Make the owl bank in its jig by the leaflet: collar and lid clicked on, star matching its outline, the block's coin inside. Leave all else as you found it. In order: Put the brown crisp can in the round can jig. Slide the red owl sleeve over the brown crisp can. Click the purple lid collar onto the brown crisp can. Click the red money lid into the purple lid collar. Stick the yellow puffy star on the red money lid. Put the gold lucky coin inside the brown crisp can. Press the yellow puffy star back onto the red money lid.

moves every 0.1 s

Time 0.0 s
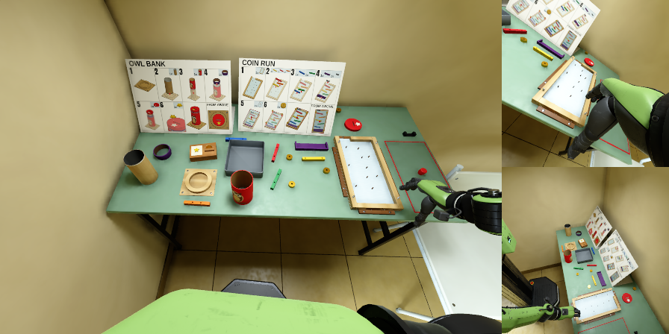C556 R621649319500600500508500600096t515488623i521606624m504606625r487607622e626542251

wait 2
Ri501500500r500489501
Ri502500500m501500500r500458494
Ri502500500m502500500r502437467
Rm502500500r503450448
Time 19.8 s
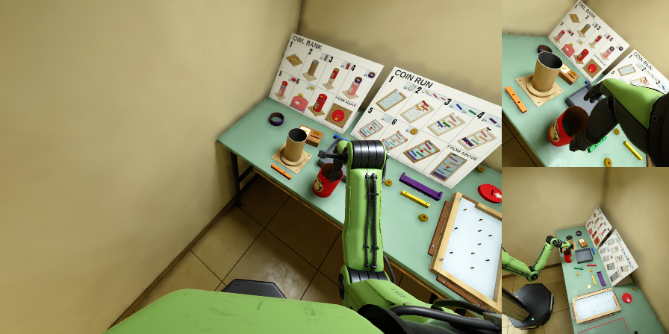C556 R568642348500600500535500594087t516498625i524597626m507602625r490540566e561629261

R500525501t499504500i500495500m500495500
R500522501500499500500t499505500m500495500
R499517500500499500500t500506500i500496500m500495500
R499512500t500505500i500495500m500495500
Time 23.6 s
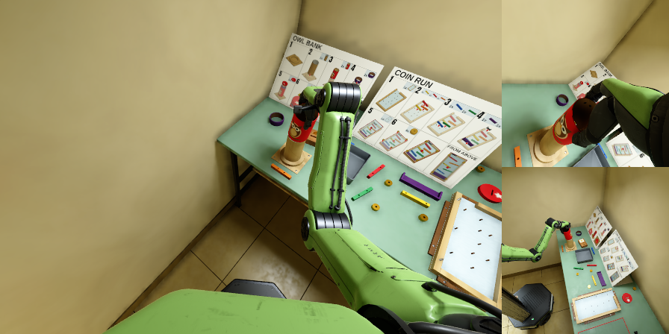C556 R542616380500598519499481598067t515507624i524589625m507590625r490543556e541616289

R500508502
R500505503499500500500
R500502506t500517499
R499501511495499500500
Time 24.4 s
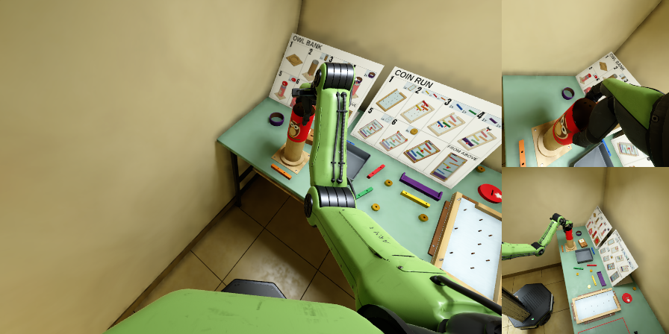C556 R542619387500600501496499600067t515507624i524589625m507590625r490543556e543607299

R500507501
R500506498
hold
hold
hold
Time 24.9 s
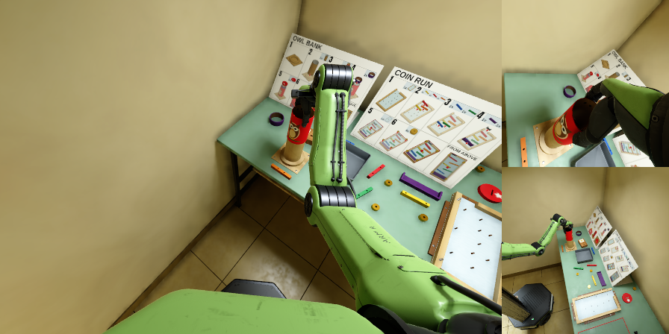C556 R542621387501600499496501600067t515507624i524589625m507590625r490543556e543607299

R500505499
R500512499
R500519499
R500524500
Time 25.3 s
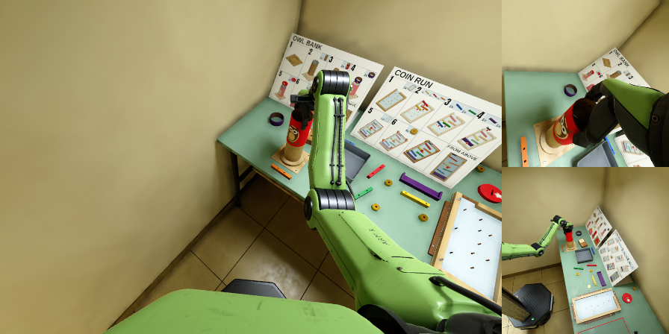C556 R542626386501600499496501600067t515507624i524589625m507590625r490543556e542609297

R500526500
R500526500
R500526500
R500525500501501500500
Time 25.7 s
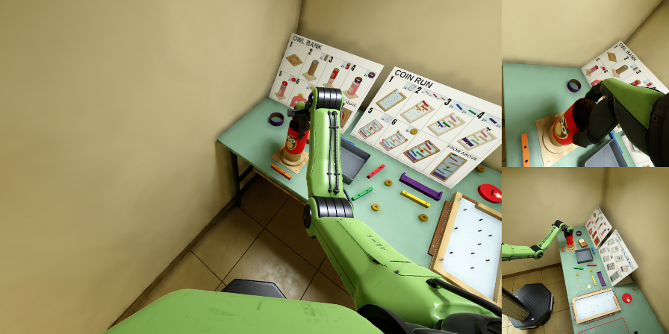C556 R542637386501600499496501600067t515507624i524589625m507590625r490543556e542612294

R500523500
R500520500
R500514500500500500500
R500511499
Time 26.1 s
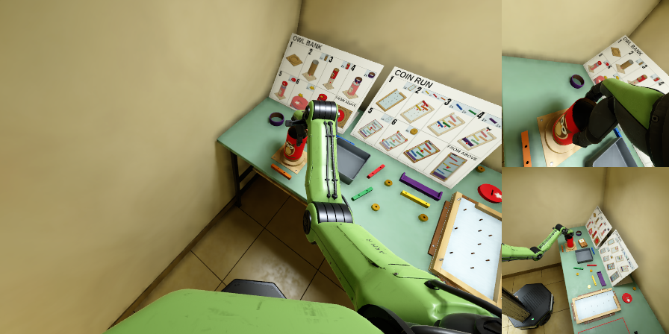C556 R542646387500600499497501600067t515507624i524589625m507590625r490543556e542614292

R500508499
R500506500
R500503501
hold
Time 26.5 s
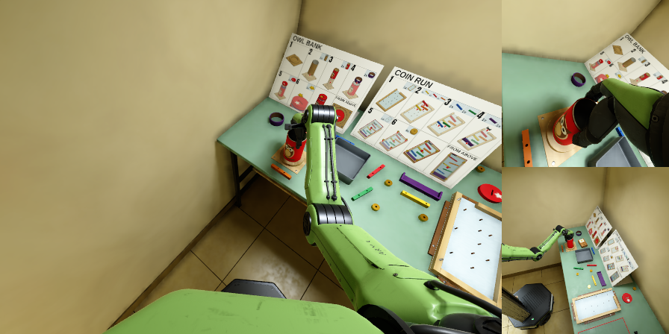C556 R542649386501600499497501600068t515507624i524589625m507590625r490543556e542614291

hold
R500499500t501513500i499493501m500494500
Rt500504500i500498500m500498500
R500498500t500499500i500501500m500501500
R500497500t500498500i500502500m500502500
R500495500t500497500i500503500m500503500
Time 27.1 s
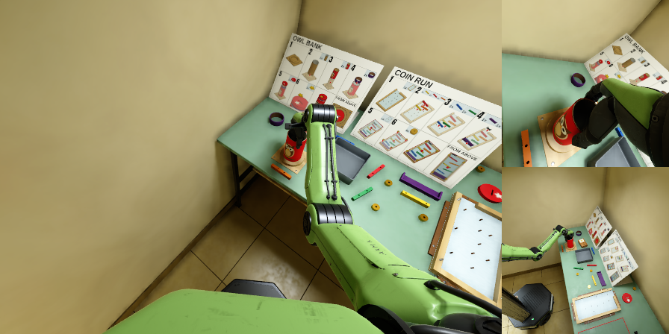C556 R542648387501600499497501600072t515505624i524590625m507592625r490543556e542614291

R500492500t500496500i500504500m500504500
R500486500t500488500i500511500m500511500r500498504
R499480499t500485499i500511500m500513500r500497506
R499478499i499507499r500498508
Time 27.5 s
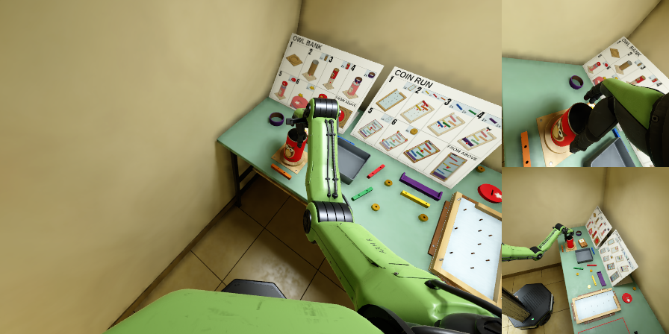C556 R542642386500600500497500600095t514493624i524602625m507602625r490541559e542613292

R500479500t501495499i500504499
R500482500i500503499r500500504
R500486500
R500493500
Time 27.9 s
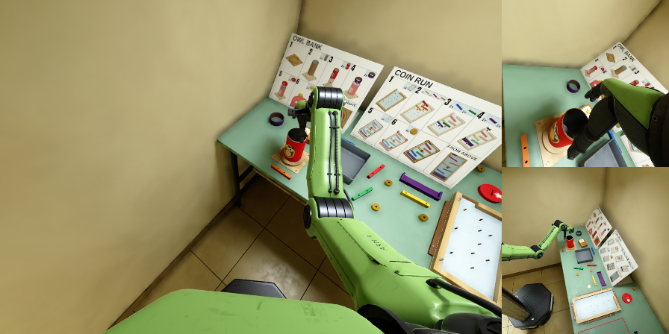C556 R542635386500600500497500600096t515488623i524605624m507606625r490540565e542612294

R500498500500500500500
hold
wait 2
B508500502
B521500505
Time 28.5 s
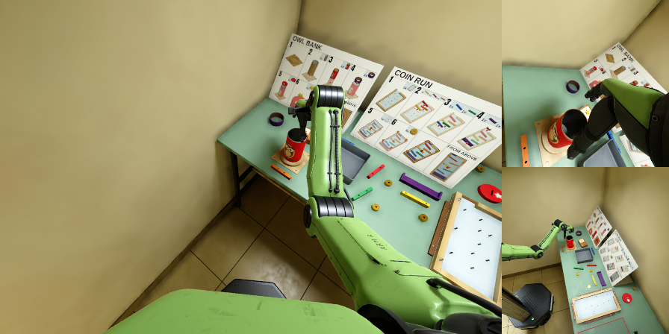C555 R542634387500600500497500600096t515488623i524606624m507606625r490540566e543611295

B535500511
B547501516
B555501518
B559501517
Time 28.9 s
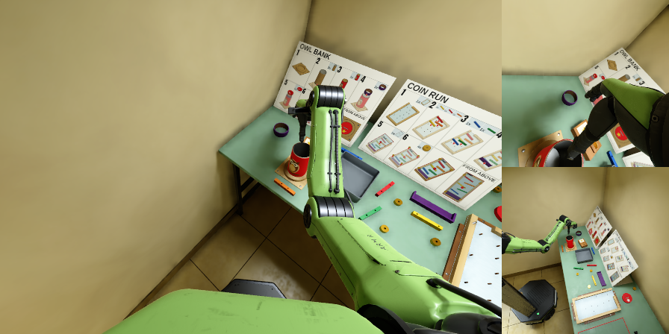C556 R542634386500600500497500600096t515488623i524606624m507606625r490540566e542611294

B559501516
B554501515
B546501513
B534501510
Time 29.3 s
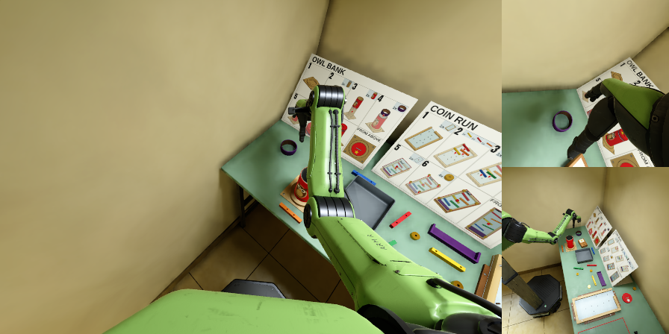C556 R542634386500600499497501600096t515488623i524606624m507606625r490540566e542611296

B521501505
hold
hold
hold
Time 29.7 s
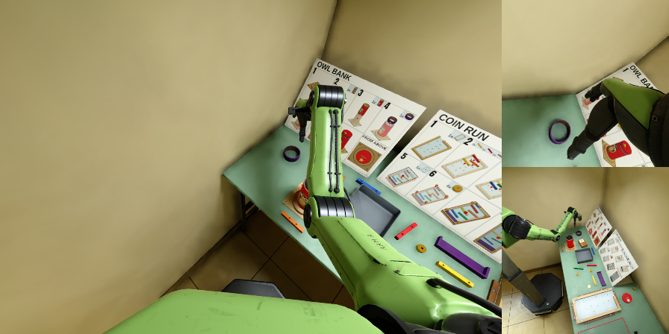C556 R542634386500600499497501600096t515488623i524606624m507606625r490540566e542611294

hold
hold
hold
hold
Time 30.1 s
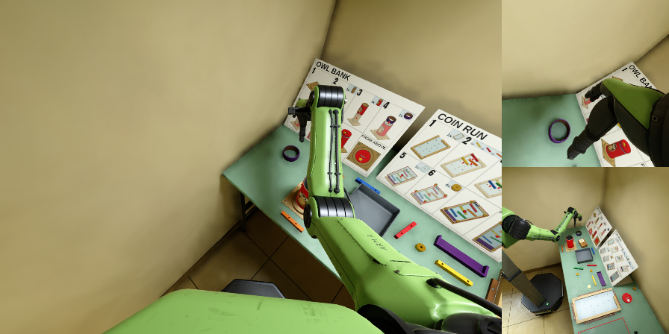C556 R542634386500600500497500600096t515488623i524606624m507606625r490540566e542611294

hold
hold
hold
R500510501
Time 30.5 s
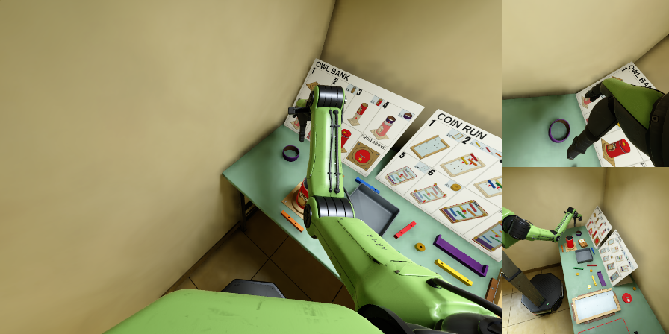C556 R542634386500600500497500600096t515488623i524606624m507606625r490540566e542611294

R500520502
R499531502
R499537503
R499537503
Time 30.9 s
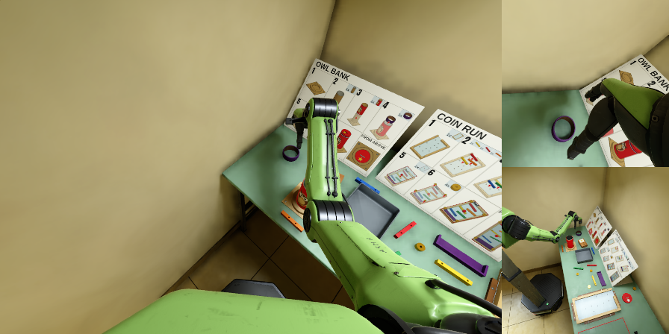C556 R542646387500600499497501600096t515488623i524606624m507606625r490540566e542613292

R500531503
R500525502
R500519501
R500514501
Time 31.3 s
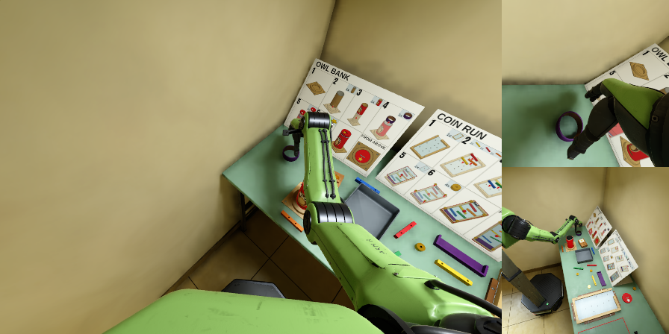C556 R542658388501600499497501600096t515488623i524606624m507606625r490540566e542614292

R500510500
R500505500
R500502500
hold
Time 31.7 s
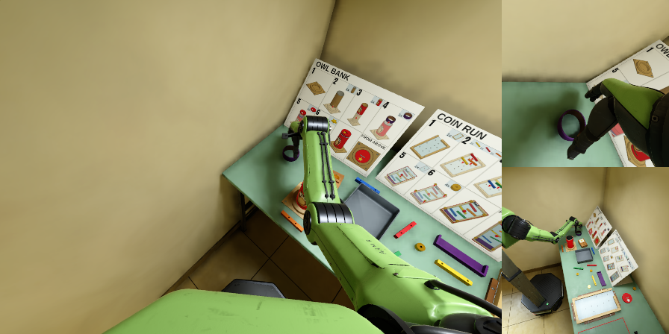C556 R542661389501600500497500600096t515488623i524606624m507606625r490540566e543614292

hold
R499512500t500504501i500495501m500495500
R498525499
R498527499t500508501i500494501m500495500
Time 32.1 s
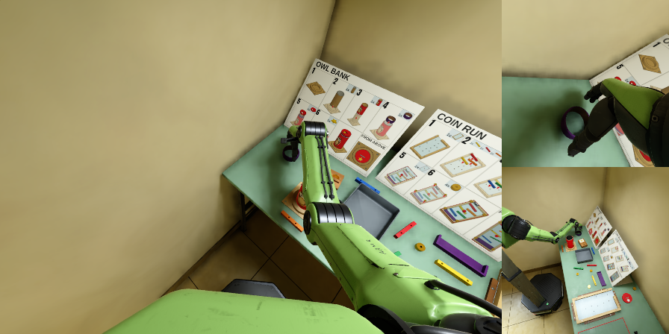C556 R541666388501600499497501600096t516491624i524601625m507603625r490540566e542614292

R499521500t499507500i500495500m500495500
R500515500500501500500i500495500m500495500
R500511500t500505500i500496500m500495500
R500506500t500506500i500496500m500495500
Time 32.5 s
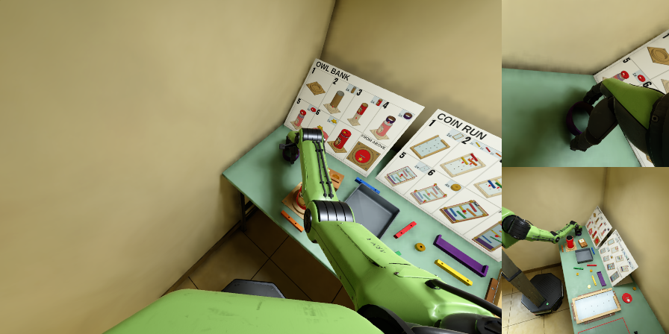C556 R541674388500600499498501600081t515500624i524595626m507596625r490540566e543613292

Rt500507500i500496500m500495500
Rt500506500i500496500m500495500
R500500500t500506500i500496500m500495500
Rt500505500i500496500m500495500
Rt500505500i500496500m500495500
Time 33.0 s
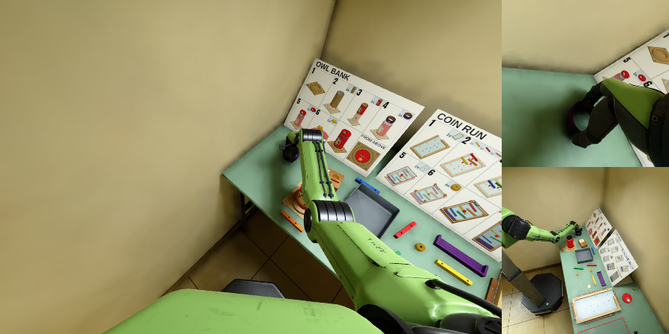C556 R541674388500600499498501600067t515508624i524588626m507589625r490540566e543613292

Rt500500501i500496500m499500500
Rt500503500i500499500m500499500
Rt500511500i500497500m500495500r500500499
Rt501519498i499494500m500491499r500500497
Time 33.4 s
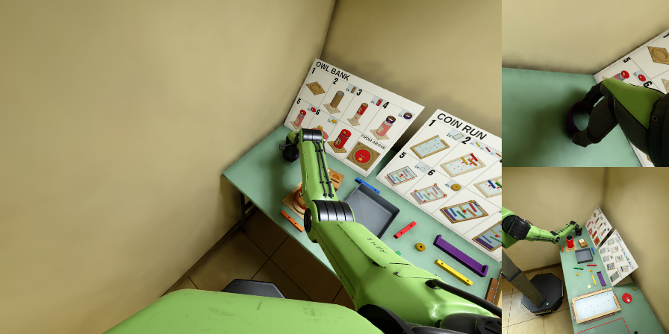C556 R541674388500600499498501600065t515509625i524587625m506589625r490540565e543613292

R500499500t501520498i499491500m500490499
R500493500t501520498i499490500m500489499r500500497
R500485499i499489500r500500497
R500476497501500500500
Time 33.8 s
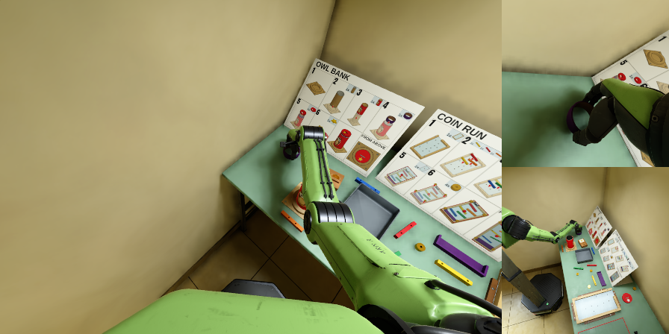C556 R541671388500600499498501600062t515510624i524587626m506588625r490540562e543614292

R500470492r500500497
R502465482502500500500
R504464472503501500500r500501497
R505467464503502500500
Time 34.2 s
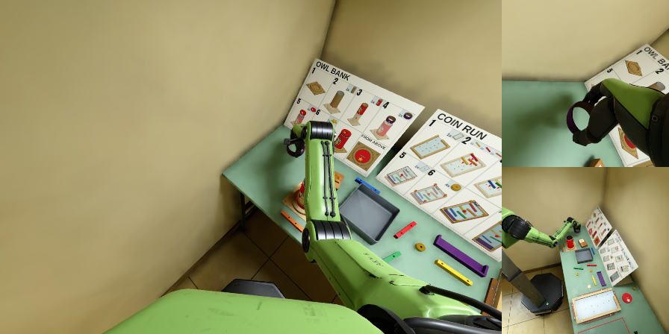C556 R543654379500600504499496600062t515510624i524586626m506588625r490541558e542620283

R506470460504502500500
R506473458504502500500r500501499
R507473458504503500500
R507473459504503500500
